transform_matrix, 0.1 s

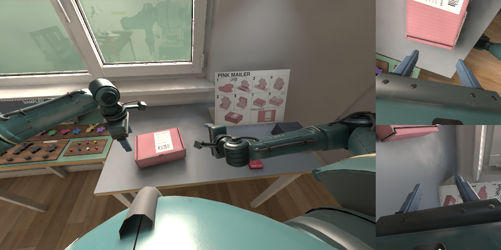R 438 -199 138, 83 0 -56, 56 1 83, 70. L 480 117 158, 3 0 -100, -100 -1 -3, 80. Base. Head -15 45. Camera 108 -21 558, 68 -18 -71, -26 -97 0
right matrix: -0.006 0.563 0.826 0.438 1.000 0.010 0.000 -0.199 -0.009 0.826 -0.563 0.138; gripper: 0.070
left matrix: 0.015 -0.999 0.030 0.480 -1.000 -0.014 0.004 0.117 -0.004 -0.030 -1.000 0.158; gripper: 0.080
base: 0.000 0.000 0.000
head: -0.261 0.783

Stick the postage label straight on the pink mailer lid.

right matrix: -0.005 0.563 0.826 0.438 1.000 0.010 -0.001 -0.199 -0.009 0.826 -0.563 0.138
left matrix: 0.015 -1.000 0.014 0.479 -1.000 -0.015 0.004 0.168 -0.004 -0.014 -1.000 0.175
